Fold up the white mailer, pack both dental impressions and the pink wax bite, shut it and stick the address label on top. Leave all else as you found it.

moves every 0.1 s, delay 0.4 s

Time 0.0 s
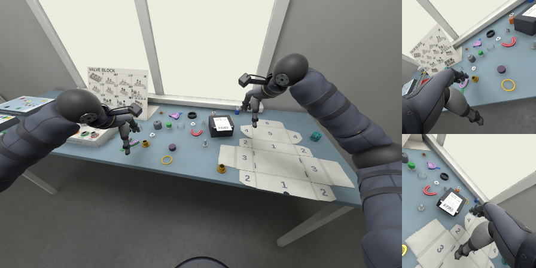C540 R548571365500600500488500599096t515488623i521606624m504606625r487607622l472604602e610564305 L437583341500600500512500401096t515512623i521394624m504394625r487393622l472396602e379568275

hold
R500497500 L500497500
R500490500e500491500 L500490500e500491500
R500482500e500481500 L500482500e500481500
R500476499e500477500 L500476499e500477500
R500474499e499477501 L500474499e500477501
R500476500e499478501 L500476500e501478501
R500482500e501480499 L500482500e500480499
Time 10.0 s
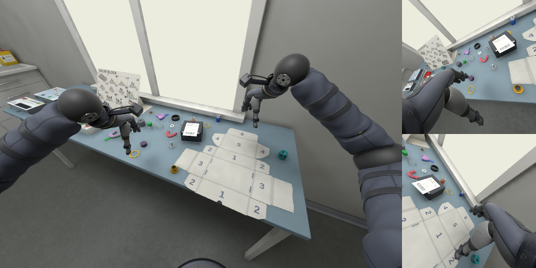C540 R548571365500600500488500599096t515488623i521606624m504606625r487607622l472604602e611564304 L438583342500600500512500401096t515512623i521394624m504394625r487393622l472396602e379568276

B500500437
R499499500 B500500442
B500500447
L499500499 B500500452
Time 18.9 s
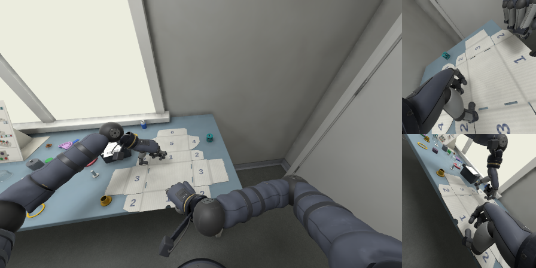C540 R479626303486598515433479572006t518532606i518562608m506543574r490540566l478539560e576604306 L446624347498600499407498462030t516484607i516422608m506456575r490460566l478461560e384586274

L501521500
L500519499
L499520499
hold
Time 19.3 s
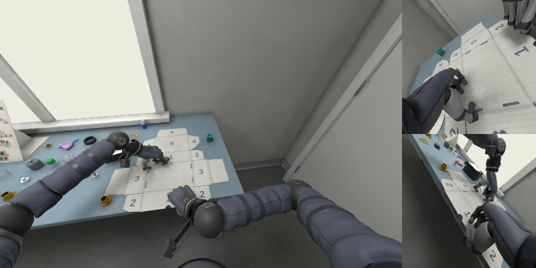C540 R479633303486598515433479571006t518532606i518562608m506543574r490540566l478539560e579606303 L448636348498600499407497462030t516484607i516422608m506456575r490460566l478461560e386590274

hold
Li499499502
Li499499503
R499501505
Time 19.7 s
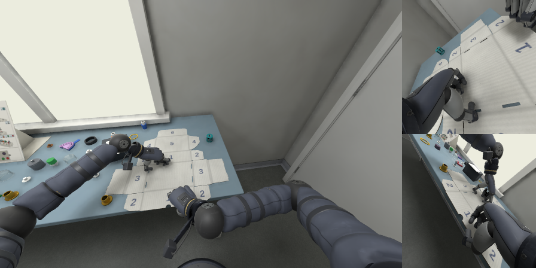C540 R479633304486598516433478571006t518532606i518562608m506543574r490540566l478539560e579606304 L448637350497600501408498461030t516484607i516423606m506456575r490460566l478461560e387592275

R499501506
Li499498503
hold
R499501503 Li499498504
hold
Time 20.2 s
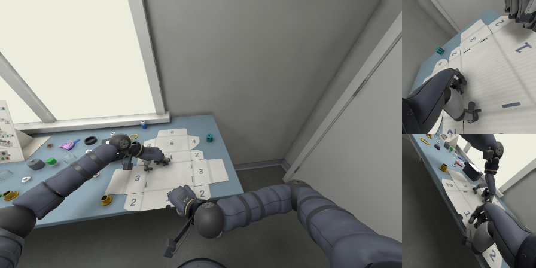C540 R479633305486598516433479571006t518532606i518562608m506543574r490540566l478539560e579606304 L448637350497600501408498461030t516484607i516423606m506456575r490460566l478461560e387591275

R499503504 Li499497504
R499507505499500500500 Lt500499500
R499510506
R499511506e502499500 Li499496504
R499510507
R499506509
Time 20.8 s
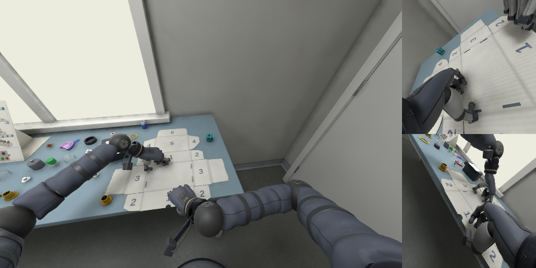C540 R479634305486598516433479571006t518532606i518562608m506543574r490540566l478539560e579606304 L448637350497600501408498461030t516484607i516423607m506456575r490460566l478461560e387592275

R499502511 Li499496505
R498500512
R498499511
R499497509
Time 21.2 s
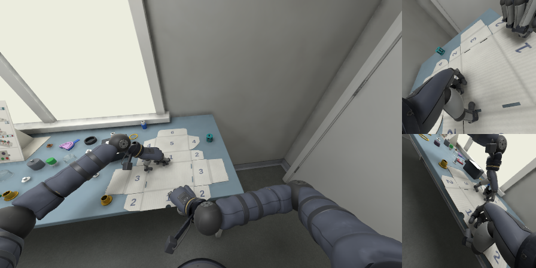C540 R479637307486598516433479571006t518532606i518562608m506543574r490540566l478539560e580606304 L448637350498600501408498461030t516484607i516423607m506456575r490460566l478461560e387592275

R499490510 Li498494505
R498480512t497503497
R497475515499500499500 L498520499497501501500i498493505
R496476519497500497500t496505496
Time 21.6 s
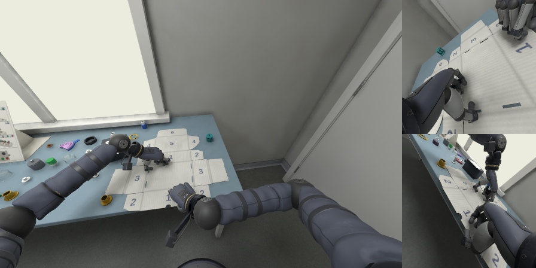C540 R478637309486598515433479571008t520530608i518562608m506543574r490540566l478539560e580605305 L448637350498600502408499461028t516483607i516424607m506456575r490460566l478461560e387592275

R495480523494501494500e488478519
R495485526490501491500t497506496 Lt499501501i498493505
R495489531488500490500t497506496 L499520498
R494494536488500489500t497506497 Lt499502501i498492505
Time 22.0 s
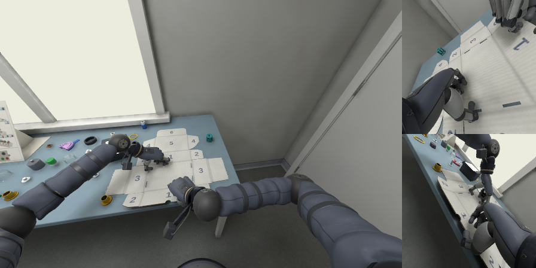C540 R478629312487598514432481571009t519528608i518562608m506543574r490540566l478539560e579602307 L448637350499600501408499461028t516483607i516423607m506456575r490460566l478461560e387592275

R494499539489500489500t498505497
R494505538489500490500
R496510535492500493500t499503499
R496514530497500498500t499502501 Li498491506
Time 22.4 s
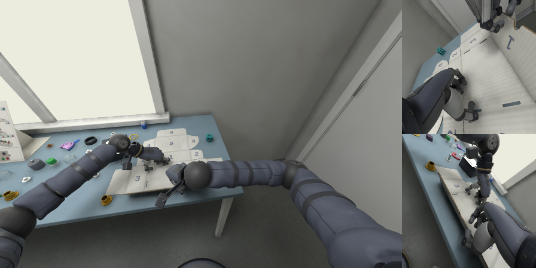C540 R477622320499600501431499573006t517531605i518562608m506543574r490540566l478539560e573593315 L448637350499600502408500461028t516483607i516423607m506456575r490460566l478461560e387592275

R497517524501500501500t499501502 Lt499503501
R498519518t500500502
R499521513501500501500t500499502 Li498490505
R499525510t500499503 Li498489505
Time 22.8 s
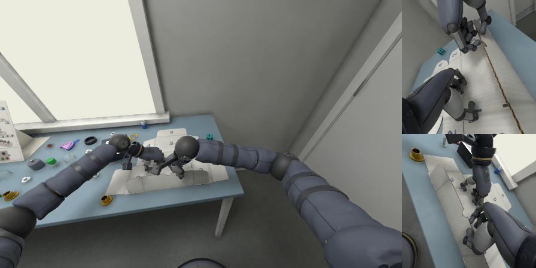C540 R475624333511599488432516572003t516534603i518562608m506543574r490540566l478539560e566588319 L448637350499600501408499461028t516483607i516423607m506456575r490460566l478461560e387592275

R500526509t500498503 Lt499503500
R500522507t500498505
R499516506t500497506e501501500 Li498489505
R500503503t500497507
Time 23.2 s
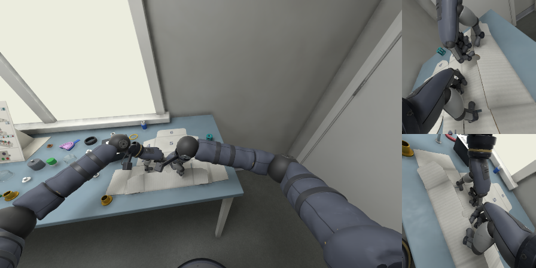C539 R474629339509599491432513572004t516534603i518562608m506543574r490540566l478539560e566589318 L448637351499600502408500461028t516483607i516424608m506456575r490460566l478461560e387592275

R500492498t500496508
R501483491t500495507 Lt501502500
R502475484t500495506 Lt501502500
R503469480 Li498491504
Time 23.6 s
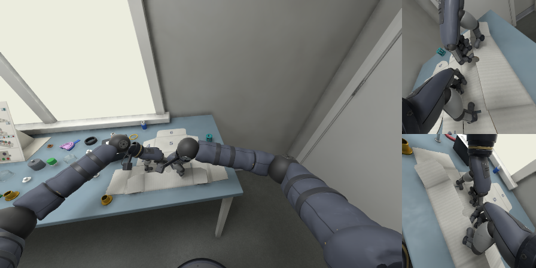C539 R474630340509599491432512572004t517534602i518562608m506543574r490540566l478539560e566590318 L448637351499600502408500461030t514484607i516422608m506456575r490460566l478461560e387592276

R502472483
R500485491t500501499 Lt502502500
R499497499t500503496
Rt500503496
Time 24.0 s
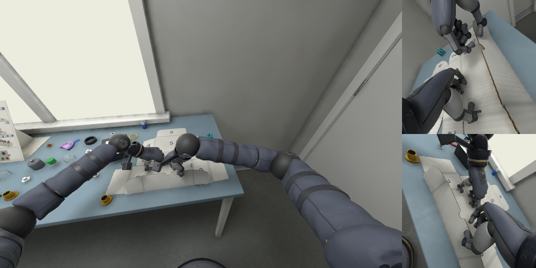C540 R476619332509599491432513572010t517528611i518562608m506543574r490540566l478539560e567585319 L448637350499600501407500462030t515484607i516422607m506456575r490460566l478461560e387592275

hold
Lt502502501
Rt500500499 Li498492505
R499503503 Lt503502501
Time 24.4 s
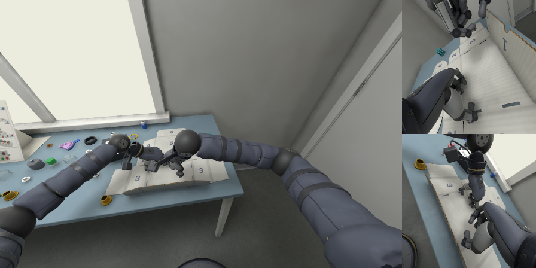C540 R476614329509599490432513572007t517531608i518562608m506543574r490540566l478539560e566584320 L448637350499600501407500462030t515484607i516421607m506456575r490460566l478461560e387592275

hold
Lt503502500
hold
hold
R515502515498507501500
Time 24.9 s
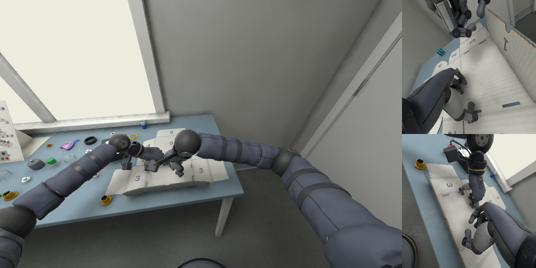C540 R476614329509599490432513572006t517531606i518562608m506543574r490540566l478539560e566584320 L448637350499600501407500462030t515484607i516421607m506456575r490460566l478461560e387592275

R531502528498513502500 Lt503502500
R539503535497516503500 Li498493505
R536504536497515503500e531497493 L497519499
R528507538498514503500 L498515499498499502500
R521511541499513503500 L498510499499499501500t504502500
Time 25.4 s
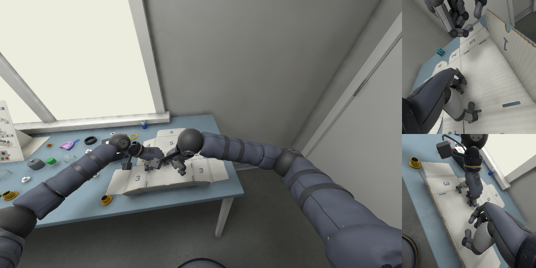C540 R480615333508599489437514576006t517531606i518562608m506543574r490540566l478539560e569584320 L449637350499600501407500463030t515484607i516421607m506456575r490460566l478461560e387592275

R513517543499511503500 L499505499
R507520544499510502500 L501500499500500501500
R502522545500510502500 L508489498499501502500t498500500
R501522546501509503500 L517480496499501503500t497499500i499495502
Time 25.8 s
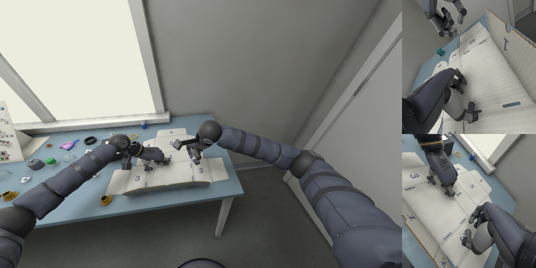C540 R494617349499599484456514589007t517531606i518562608m506543574r490540566l478539560e582584316 L448637349499600502407500462031t517485607i516422608m506456575r490460566l478461560e387592274

R501522546501509503500 L532483492501502503500i500503498
R502521541500509502500 L543496487503504502500i501507496e511501512
R500514526 L549504485503505501500i501506496
R499505510501502501500 L549505485503505501500
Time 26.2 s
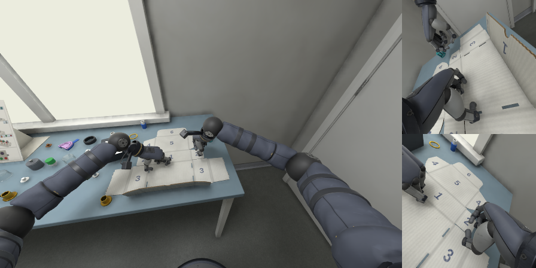C540 R496624365494598484467514593007t517531606i518562608m506543574r490540566l478539560e580586315 L451633348498600501407499463035t518485607i514415612m506456575r490460566l478461560e387591273

L548505484504505501500i500501499
L544506485504504501500
L532511490503503501500
L517516495
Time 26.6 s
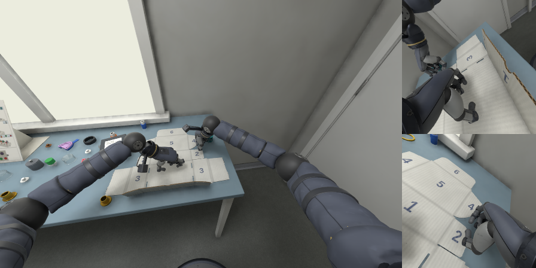C540 R496631379490598484475514596007t517531606i518562608m506543574r490540566l478539560e573588316 L469631343496600505405497468031t516485607i516421608m506456575r490460566l478461560e391591279

L506520498
L501520499
L499519498
hold
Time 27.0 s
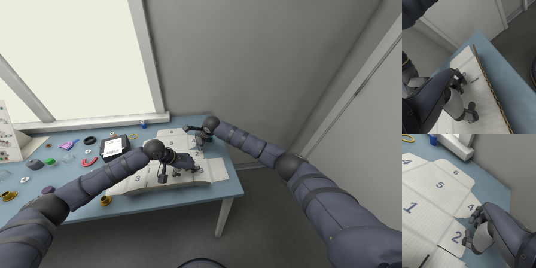C540 R496631379489598485476513596007t517531606i518562608m506543574r490540566l478539560e573588316 L484635338494599510404497473031t516485607i516422608m506456575r490460566l478461560e399595284

Li499499503
hold
hold
Li499498504
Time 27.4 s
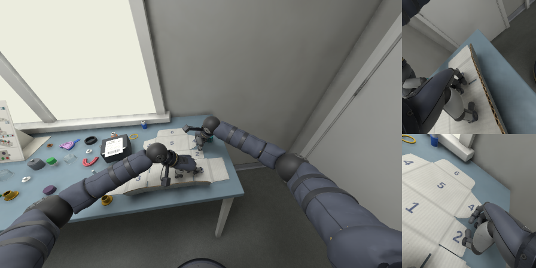C540 R496631380490598485476512596007t517531606i518562608m506543574r490540566l478539560e573588317 L486637340495599511404498473029t516484607i516423606m506456575r490460566l478461560e401597284

R501501502
R502501502
Lt500499500i499497504
hold
L499519499498501501500t501499500i499496505
hold
